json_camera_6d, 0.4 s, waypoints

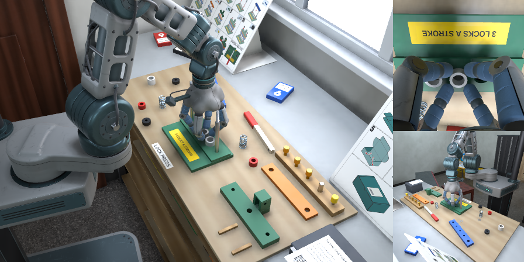R 21 -4 1179, 1 76 65, 30 -63 72, 30, tips 0 -24 157, 25 0 157, 0 24 157, -24 0 157. Base. Camera 826, -2 -75 -66
{"arm": {"position": [0.021, -0.004, 1.179], "rotation": [-0.954, -0.187, 0.235, 0.300, -0.627, 0.719], "gripper": 0.030, "thumb": [0.000, -0.024, 0.157], "index": [0.025, 0.000, 0.157], "middle": [0.000, 0.024, 0.157], "ring": [-0.024, 0.000, 0.157]}, "base": [0.000, 0.000, 0.000]}

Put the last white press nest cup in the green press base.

{"arm": {"position": [0.021, -0.006, 1.178], "rotation": [-0.954, -0.187, 0.235, 0.300, -0.627, 0.719], "gripper": 0.037, "thumb": [0.000, -0.028, 0.157], "index": [0.028, 0.000, 0.157], "middle": [0.000, 0.028, 0.158], "ring": [-0.027, 0.000, 0.157]}, "base": [0.000, 0.000, 0.000]}
